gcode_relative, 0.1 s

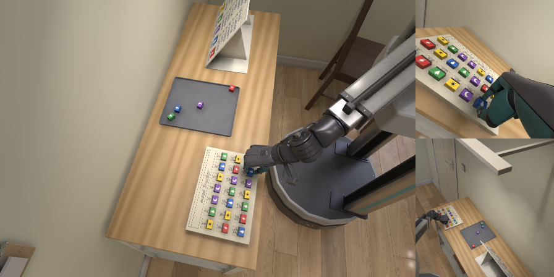R 447 416 44, 2 1 -100, 100 9 2, 0, tips 15 35 121, 15 65 122, 7 32 71, -8 28 65, -17 31 56. Base. Camera 496 779 855, 14 -47 -87, -95 -31 1

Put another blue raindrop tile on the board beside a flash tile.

G91 G1 X0.7 Y0.4 Z-2.0
M100 (thumb) 0.0 -4.1 1.0
M100 (index) 0.0 4.0 1.0
